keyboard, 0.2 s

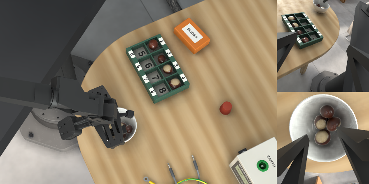R -26 1124 379, 21 97 13, 34 5 -94, 38. L 81 993 795, -26 41 -87, -96 -5 26, 66. Camera 1199, 3 92 38, 100 -3 0

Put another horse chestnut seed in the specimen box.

R> a3 f5 w1 k1 j7
